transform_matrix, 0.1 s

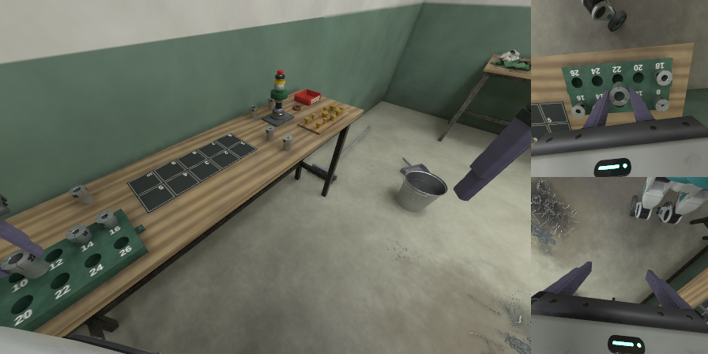R 399 -299 326, 0 0 -100, 0 100 0, 128. L 213 544 138, 0 0 -100, -87 48 0, 43. Base. Camera 150 17 539, 70 15 -70, 21 -98 0
right matrix: -1.000 0.001 0.001 0.399 0.001 1.000 0.001 -0.299 -0.001 0.001 -1.000 0.326; gripper: 0.128
left matrix: -0.485 -0.875 -0.001 0.213 -0.875 0.485 -0.001 0.544 0.001 0.000 -1.000 0.138; gripper: 0.043
base: 0.000 0.000 0.000

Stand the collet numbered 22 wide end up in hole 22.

left matrix: -0.486 -0.874 -0.003 0.211 -0.874 0.486 -0.001 0.535 0.003 0.002 -1.000 0.118; gripper: 0.033
